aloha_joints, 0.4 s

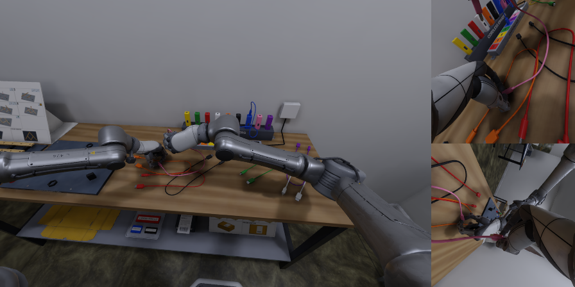R joints 58 25 -59 113 63 -33 -76, 569 212 172, 63 70 -34, -75 66 -3, 2, tips 17 39 134, 17 65 135, 7 49 68, -11 46 60. L joints 48 79 -70 121 56 -36 28, 583 303 5, 0 1 -100, -79 62 0, 0, tips 18 -42 122, 20 -63 123, 7 -47 74, -11 -44 66. Torso joints 650. Base. Head 4 42. Camera 139 9 555, 74 5 -68, 7 -100 0
[0.835, 1.371, -1.224, 2.109, 0.983, -0.629, 0.488, 0.00, 0.018, -0.042, 0.122, 0.020, -0.063, 0.123, 0.007, -0.047, 0.074, -0.011, -0.044, 0.066, 1.018, 0.443, -1.029, 1.975, 1.100, -0.576, -1.320, 0.02, 0.017, 0.039, 0.134, 0.017, 0.065, 0.135, 0.007, 0.049, 0.068, -0.011, 0.046, 0.060, 0.650, 0.000, 0.000, 0.000, 0.074, 0.737]

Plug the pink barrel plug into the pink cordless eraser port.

[0.908, 1.414, -1.185, 2.156, 1.126, -0.677, 0.524, 0.00, 0.019, -0.057, 0.116, 0.022, -0.049, 0.116, 0.007, -0.047, 0.069, -0.011, -0.045, 0.061, 0.949, 0.608, -0.986, 2.032, 1.138, -0.560, -1.292, 0.00, 0.022, 0.074, 0.117, 0.024, 0.031, 0.118, 0.007, 0.049, 0.067, -0.011, 0.047, 0.060, 0.650, 0.000, 0.000, 0.000, 0.073, 0.737]
